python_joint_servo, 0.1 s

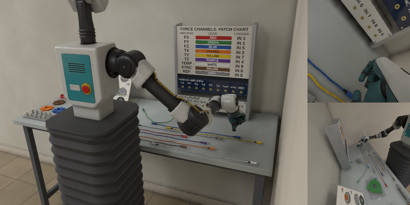R joints -1 49 89 38 -51 -3, 440 -544 45, 0 -20 -98, 100 3 0, 10, tips 18 29 106, 17 65 108, 6 44 74, -10 40 66, -22 39 60. Torso joints 439. Base. Camera -928 -732 736, 84 41 -36, 42 -91 -5
arm.servo_j([-0.025, 0.850, 1.551, 0.669, -0.882, -0.046])
arm.gripper.move(0.010)
arm.move_thumb(0.018, 0.029, 0.106)
arm.move_index(0.017, 0.065, 0.108)
arm.move_middle(0.006, 0.044, 0.074)
arm.move_ring(-0.010, 0.040, 0.066)
arm.move_little(-0.022, 0.039, 0.060)
torso.move(0.439)
base.move(0.000, 0.000, 0.000)

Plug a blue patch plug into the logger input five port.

arm.servo_j([-0.025, 0.823, 1.514, 0.655, -0.852, -0.065])
arm.move_index(0.018, 0.065, 0.108)
arm.move_little(-0.021, 0.039, 0.060)
